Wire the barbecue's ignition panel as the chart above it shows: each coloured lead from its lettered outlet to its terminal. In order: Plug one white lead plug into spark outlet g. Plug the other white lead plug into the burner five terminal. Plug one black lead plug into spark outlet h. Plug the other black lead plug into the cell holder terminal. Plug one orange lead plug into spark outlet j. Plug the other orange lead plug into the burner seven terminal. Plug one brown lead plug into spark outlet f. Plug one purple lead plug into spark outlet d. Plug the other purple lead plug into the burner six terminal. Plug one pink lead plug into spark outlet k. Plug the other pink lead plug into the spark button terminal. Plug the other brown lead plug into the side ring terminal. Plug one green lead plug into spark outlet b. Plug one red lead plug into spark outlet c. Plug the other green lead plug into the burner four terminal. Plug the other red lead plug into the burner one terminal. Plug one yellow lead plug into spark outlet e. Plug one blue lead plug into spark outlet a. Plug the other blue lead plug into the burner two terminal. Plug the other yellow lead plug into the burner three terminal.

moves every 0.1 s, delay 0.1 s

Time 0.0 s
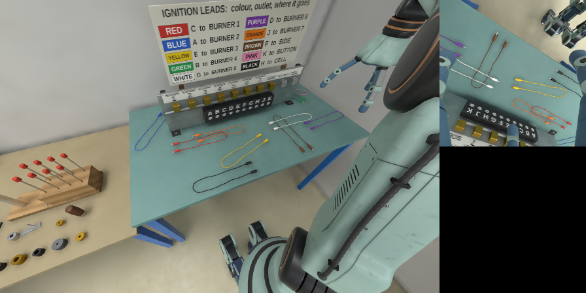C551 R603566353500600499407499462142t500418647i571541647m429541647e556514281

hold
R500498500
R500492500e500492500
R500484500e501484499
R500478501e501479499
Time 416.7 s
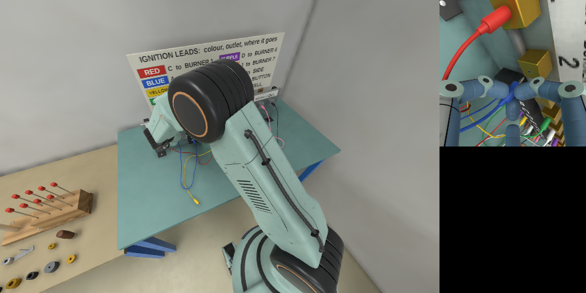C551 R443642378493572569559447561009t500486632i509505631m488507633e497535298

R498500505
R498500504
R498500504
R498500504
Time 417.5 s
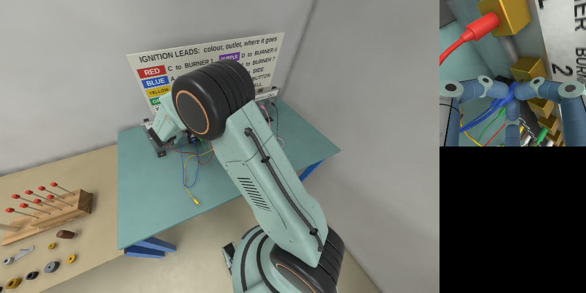C551 R442643381490571569558448562010t500486632i509506632m488507633e496536300

Ri497497499m510491491
hold
R498500504
R497500506501500501500i498498499
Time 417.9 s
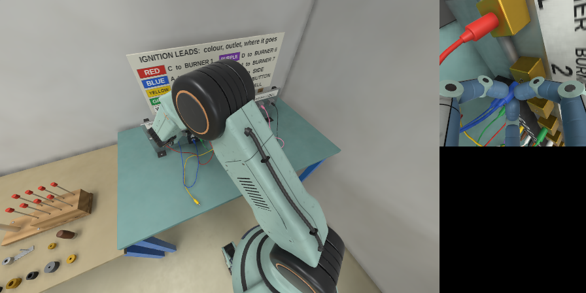C551 R441643381490571569558448562009t500485632i509505631m488506632e496536300

R497500506
R498501505
hold
Rt500506496m508494494
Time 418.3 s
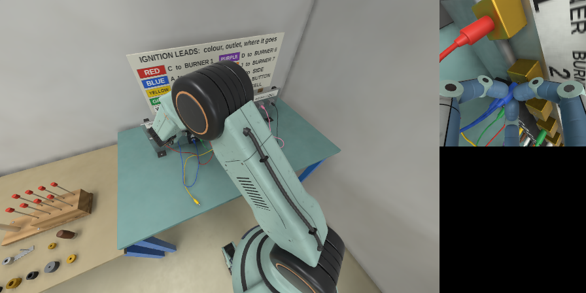C551 R441643383489571570559448562009t500485632i508505631m487506632e496537300

Rt500502499i500499500m503498498
Rt500499500i501501500m499501500
R499500503t500497500i503502500m498502500
Rt500497500i503502500m498502500
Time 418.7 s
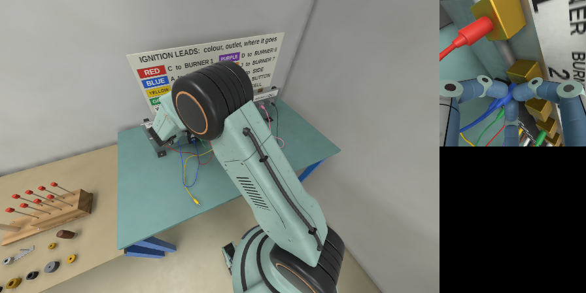C551 R441643383489571570559448562010t500484632i508504631m487506632e496537300

hold
hold
R500500499
R501500498501500500500t500501500i503502501
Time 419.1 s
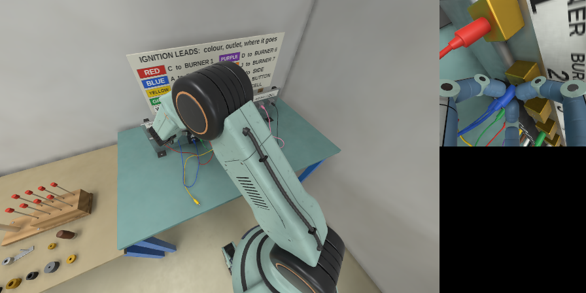C551 R441643383489571570559448562015t500482632i511506630m485508632e496537300

R503500496506498502500
R504501494512497504500i503502501m500501500
R503501493515496506500i502501501
R502502493515496507500
